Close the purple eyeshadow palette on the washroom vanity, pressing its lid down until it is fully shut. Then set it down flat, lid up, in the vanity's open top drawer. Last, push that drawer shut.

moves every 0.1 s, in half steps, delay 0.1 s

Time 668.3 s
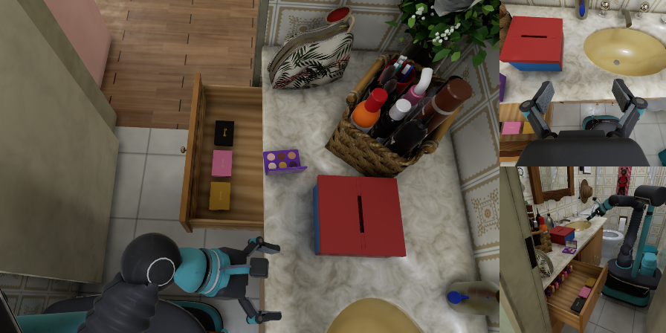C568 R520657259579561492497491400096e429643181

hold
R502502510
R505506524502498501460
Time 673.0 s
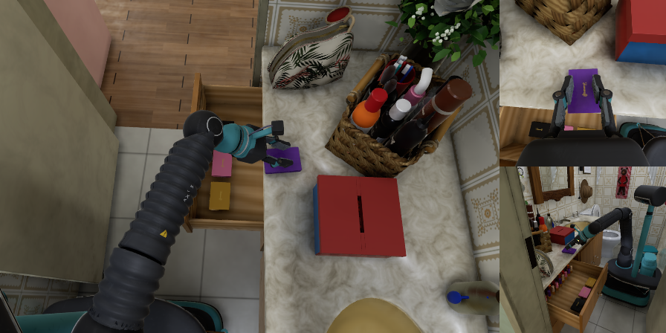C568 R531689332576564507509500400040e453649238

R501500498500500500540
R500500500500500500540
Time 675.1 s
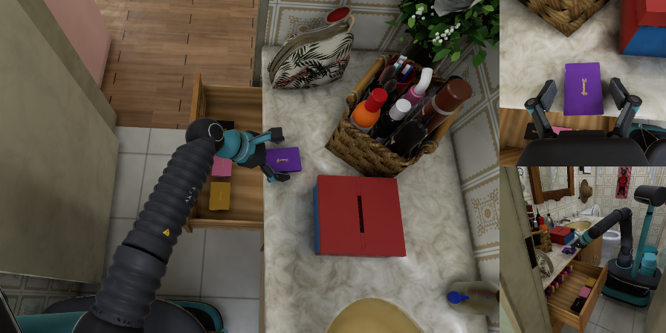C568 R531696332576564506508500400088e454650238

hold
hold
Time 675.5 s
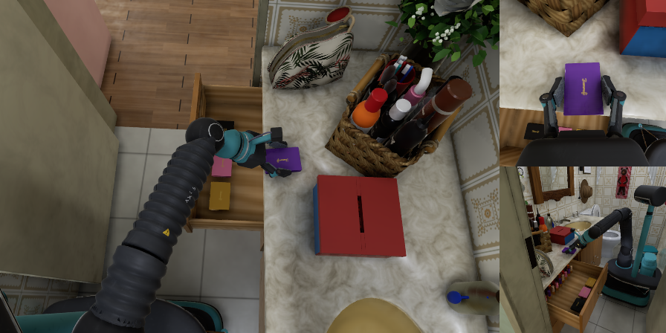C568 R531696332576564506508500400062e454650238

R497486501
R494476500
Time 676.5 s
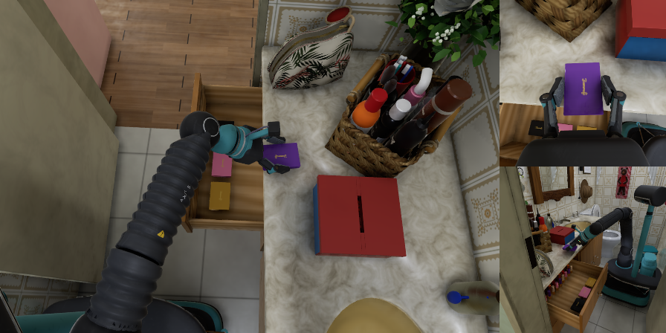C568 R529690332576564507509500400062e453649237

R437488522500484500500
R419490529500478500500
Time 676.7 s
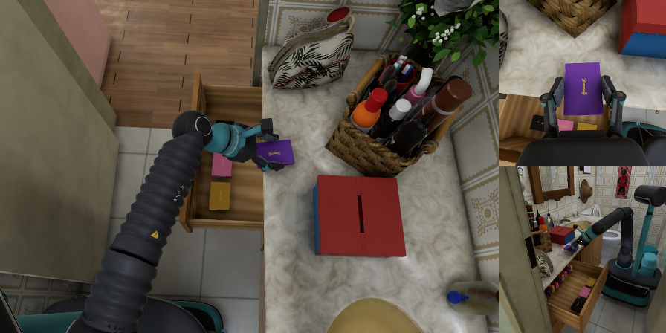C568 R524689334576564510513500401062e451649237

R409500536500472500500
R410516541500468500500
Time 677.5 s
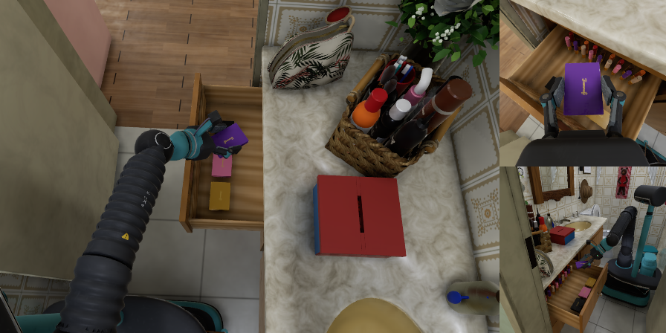C568 R497707351564564543556500417062e445647233

R527602524501476503500
R532598522502478501500
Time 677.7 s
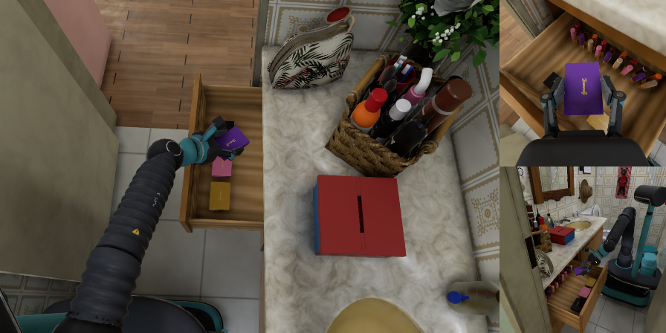C568 R499718354559564548563500423062e446648236

R539598520500480500500
R544596518500482500500
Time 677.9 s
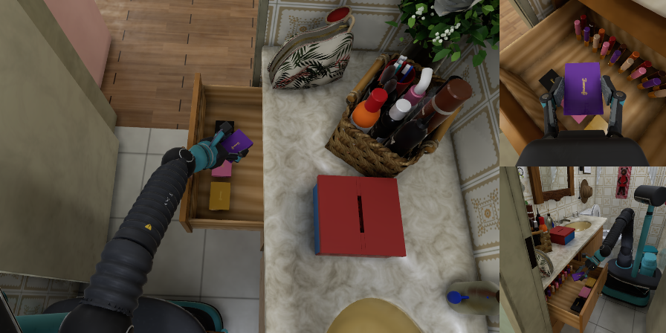C568 R501726356556564552568500427062e449650240

R548594515
R550588514502496501500
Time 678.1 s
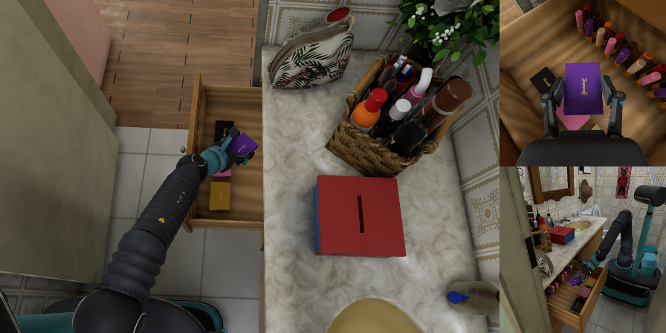C568 R507739359552564556573500432062e452652245

R545572512500498500500
R537554509
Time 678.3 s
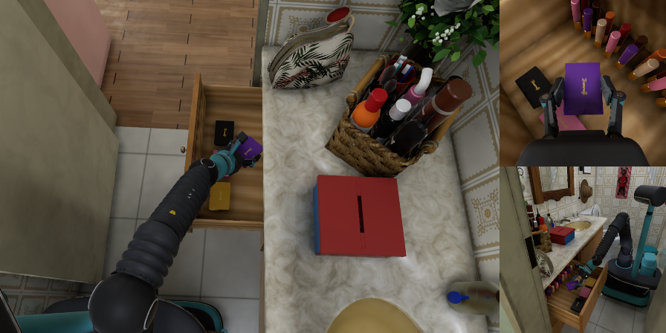C568 R512748360551565557574500433062e456656250

R530542506
R526538504
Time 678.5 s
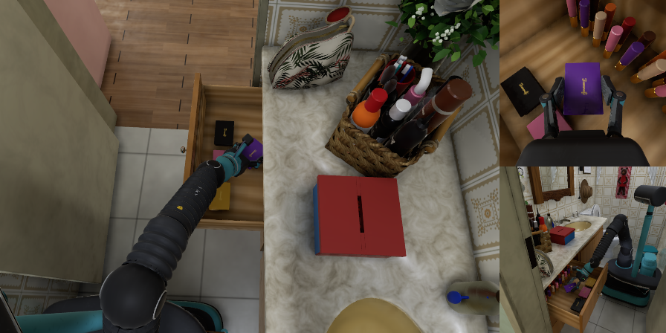C568 R516754361551565557574500433062e459659254

R518528503
R508522501
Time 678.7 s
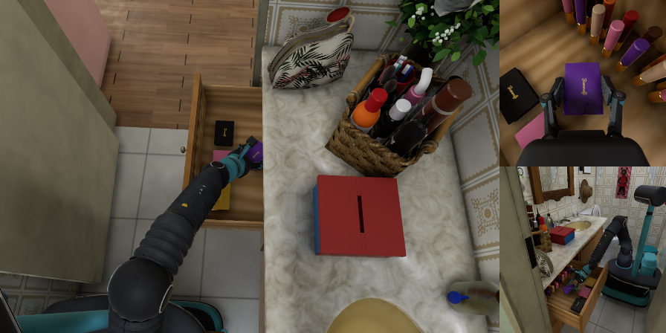C568 R519758362551565557574500433062e461661257

R502514501
R501512498
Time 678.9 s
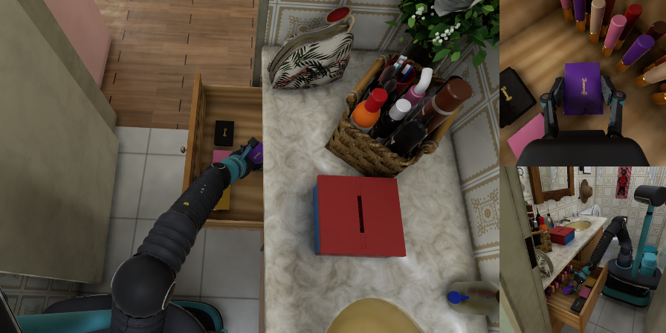C568 R519760362551564557574500433062e462662258

R501506498
hold
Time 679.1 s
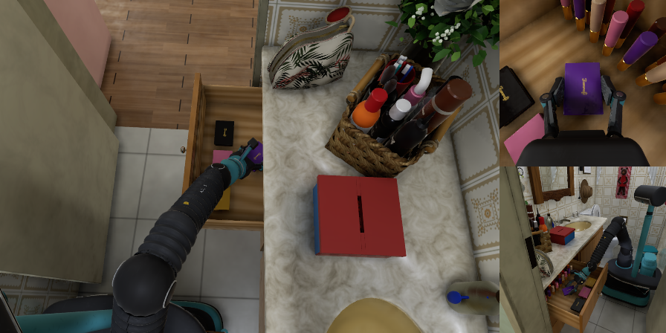C568 R519760362551564557574500433062e462663259

hold
R500500500
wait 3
R500500500500500500515
hold
hold
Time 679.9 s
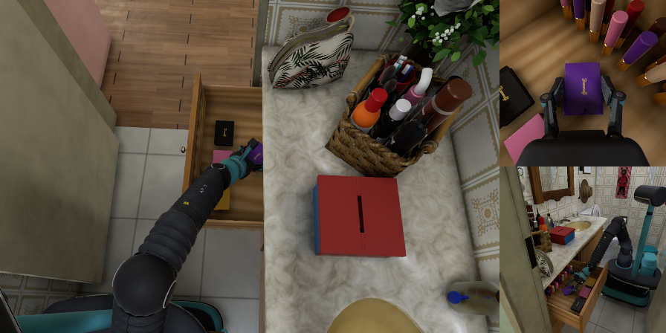C568 R519760362552564557574500433062e462663259

hold
hold
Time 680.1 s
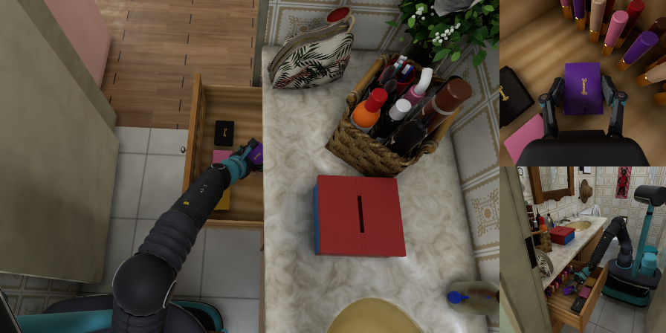C568 R519760362551564557574500433071e462663259

hold
R498494499
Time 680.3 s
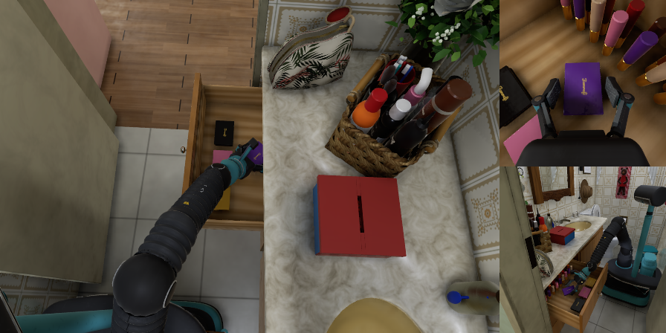C568 R519760362552564557574500433077e462663259

R494480500
R484460502
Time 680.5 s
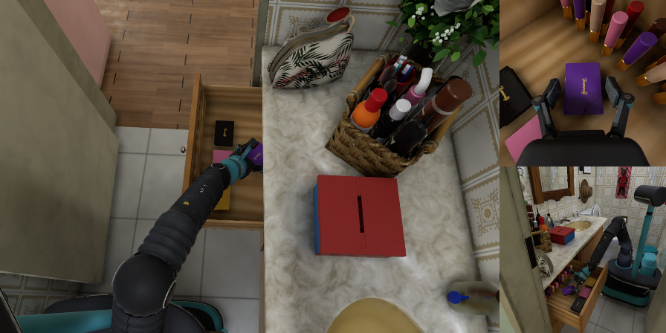C568 R519760362552564557574500433077e462662259

R464442509
R446428515500500500460
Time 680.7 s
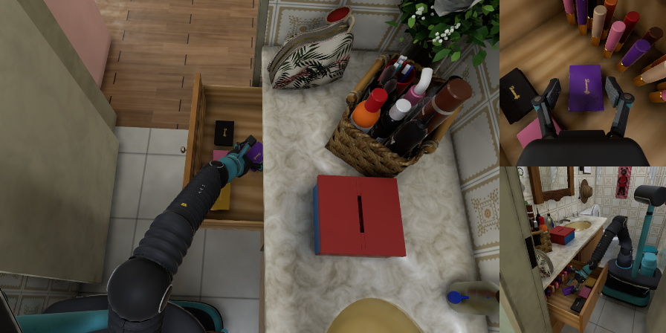C568 R517755362552564557574500433077e461661257

R437424517500500500460
R434422518500500500460
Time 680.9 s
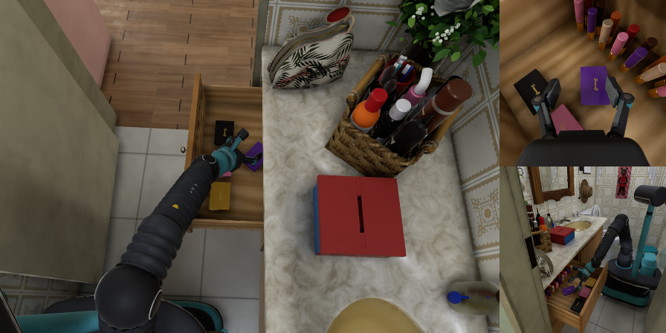C568 R510746364552564557574500433077e457658254

R432422517
R430424519500504500460
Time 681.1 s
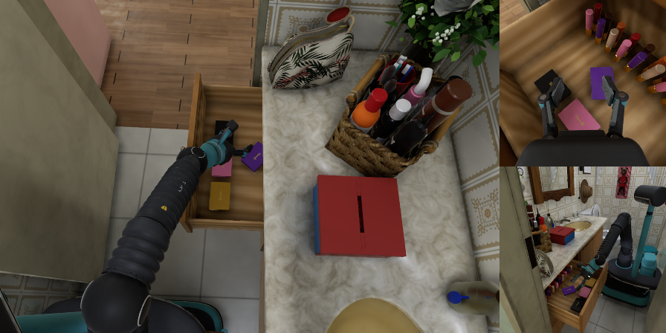C568 R503738366552564557574499433058e453656251

R426428517500508500460
R423432518503512499472
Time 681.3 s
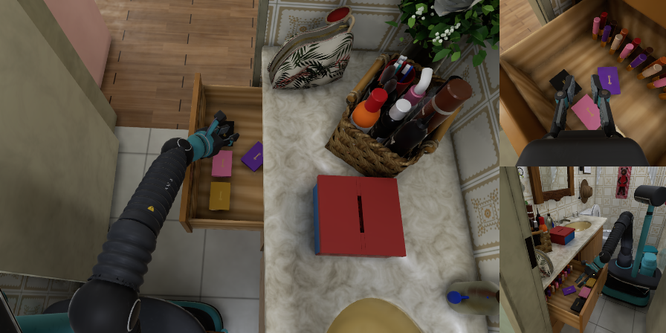C568 R495730368553564556573499431020e449654249

R418438520503516499500
R413450522501518498500
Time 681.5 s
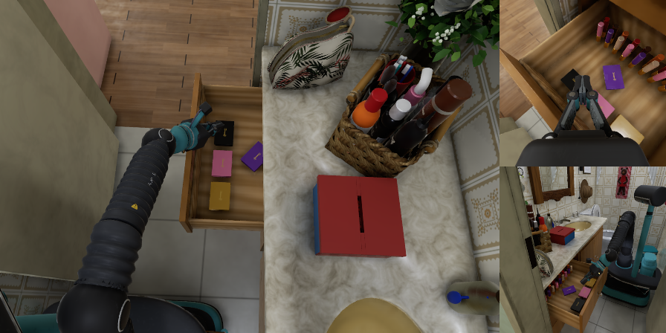C568 R486723370556563554569500428000e445653248

R408466523502520496500
R408488525502522496500
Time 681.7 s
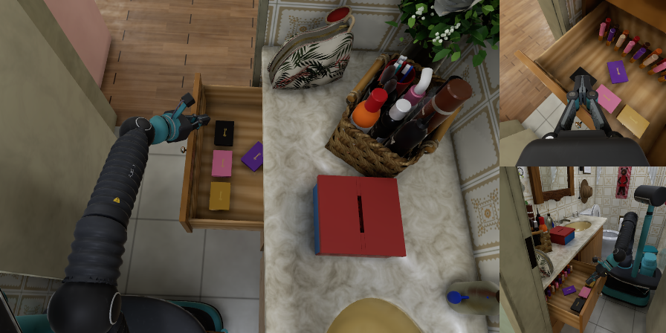C568 R477718372560563550564500423000e441654250

R411518526502526496500
R422548526503526497500
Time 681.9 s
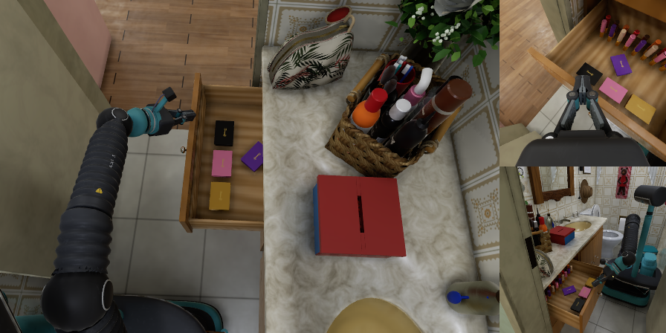C568 R467717374565562544557499418000e437656254

R440574525503524497500
R463590522502520496500
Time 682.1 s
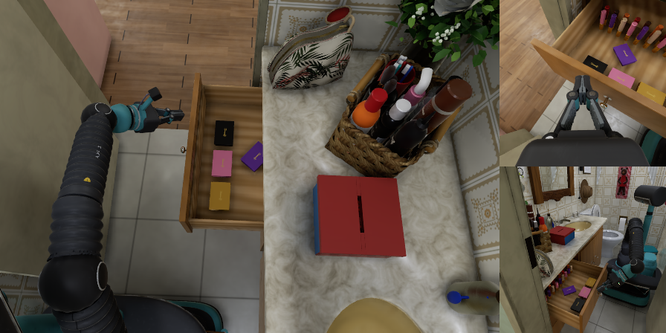C568 R459724377569561539549500413000e432661261

R484600517502518496500
R503600514501514498500
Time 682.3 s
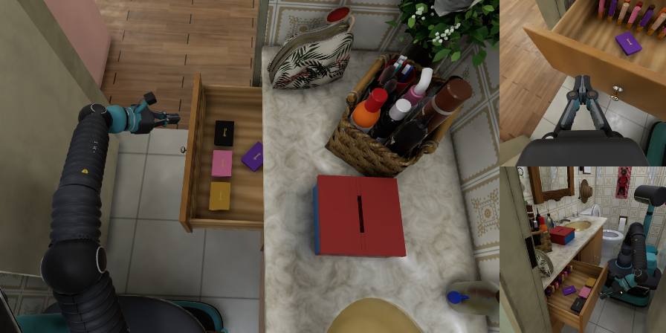C568 R455734379573560534542499409000e428667268

R514596512501508498500
R522580509
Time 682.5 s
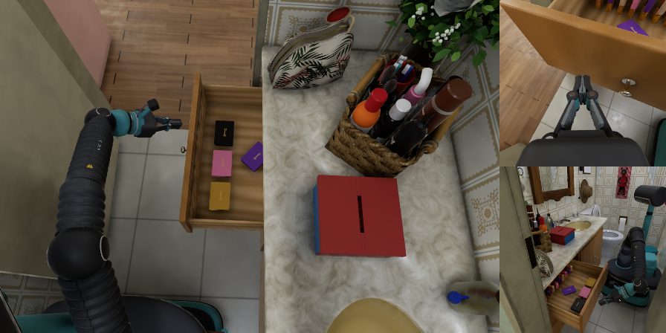C568 R456745381575559530538499407000e427673274

R519558506
R514534503
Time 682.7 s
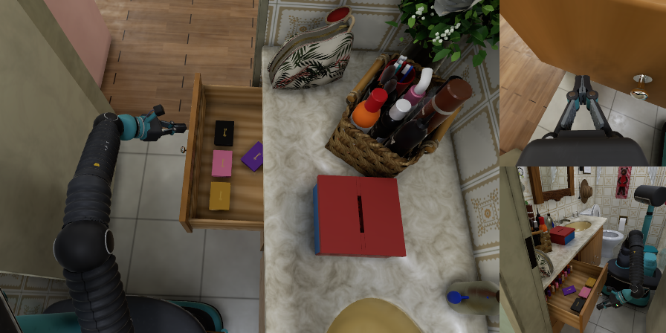C568 R458753382576558530537499407000e427677278

R506516500
hold
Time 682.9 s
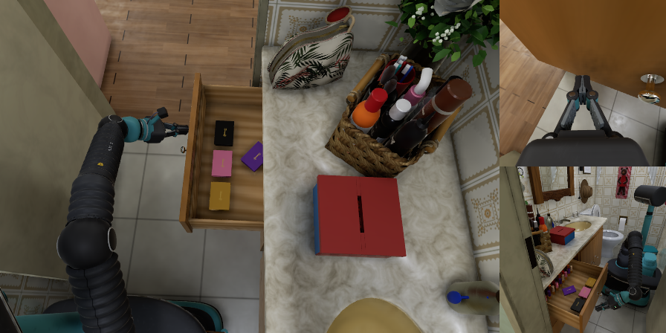C568 R460756382575558530537499407000e428679279

hold
hold
R511498500
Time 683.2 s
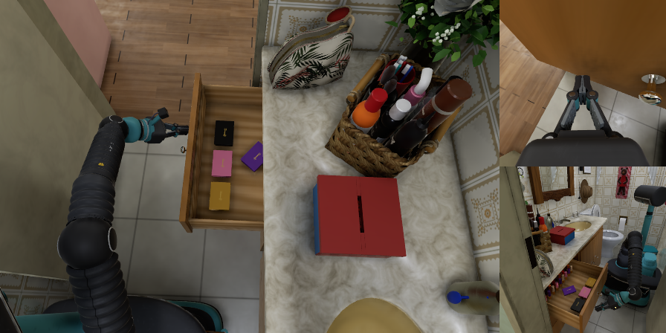C568 R460756382575559530537500407000e428679279

R522498498
R531500498
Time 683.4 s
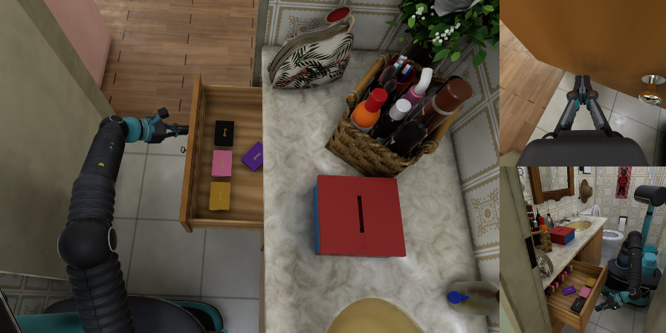C568 R460756382575559530537500407000e428679279

R538500498
R551500497
